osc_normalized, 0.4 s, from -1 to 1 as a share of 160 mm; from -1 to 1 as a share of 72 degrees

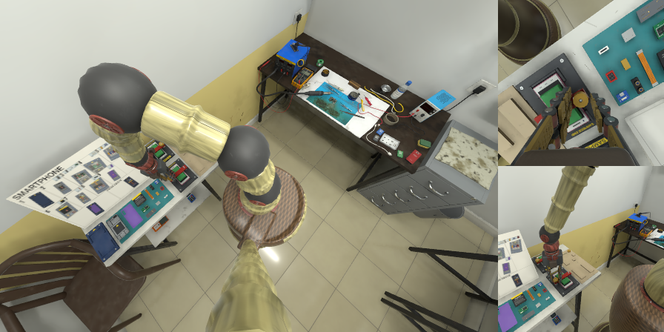R 505 126 885, 0 -1 -100, 70 71 0, 33. Camera 5 145 1736, 18 -32 -93, -87 -49 0

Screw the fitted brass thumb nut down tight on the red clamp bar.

[0.001, -0.002, 0.000, 0.001, 0.005, 0.521, 0.66]
